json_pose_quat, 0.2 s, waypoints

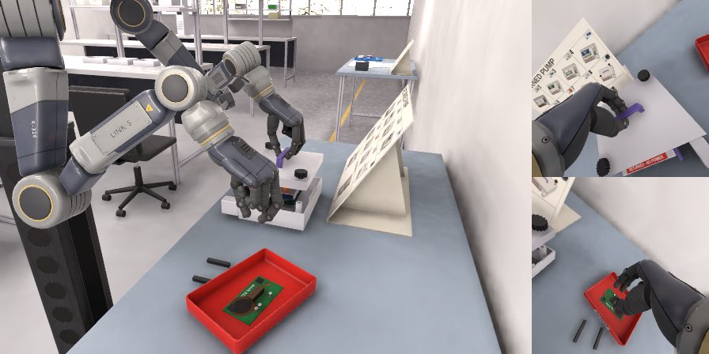R 452 -265 137, 0 0 -100, 96 -27 0, 16, tips 15 31 124, 24 62 126, 6 62 125, -10 40 66, -22 39 60. L 496 11 146, 0 0 -100, -96 27 0, 9, tips 15 -34 124, 24 -59 125, 7 -58 126, -10 -42 56, -22 -42 51. Base. Camera 504 -794 447, -6 91 -42, 100 7 1
{"right": {"position": [0.452, -0.265, 0.137], "rotation": [0.000, -0.796, -0.606, -0.002], "gripper": 0.016, "thumb": [0.015, 0.031, 0.124], "index": [0.024, 0.062, 0.126], "middle": [0.006, 0.062, 0.125], "ring": [-0.010, 0.040, 0.066], "little": [-0.022, 0.039, 0.060]}, "left": {"position": [0.496, 0.011, 0.146], "rotation": [0.002, 0.606, -0.795, 0.001], "gripper": 0.009, "thumb": [0.015, -0.034, 0.124], "index": [0.024, -0.059, 0.125], "middle": [0.007, -0.058, 0.126], "ring": [-0.010, -0.042, 0.056], "little": [-0.022, -0.042, 0.051]}, "base": [0.000, 0.000, 0.000]}

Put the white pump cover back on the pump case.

{"right": {"thumb": [0.015, 0.030, 0.124], "little": [-0.021, 0.039, 0.060]}, "left": {"position": [0.496, 0.009, 0.122], "gripper": 0.000, "thumb": [0.016, -0.050, 0.119], "index": [0.023, -0.053, 0.123], "middle": [0.006, -0.050, 0.122], "little": [-0.021, -0.041, 0.051]}}
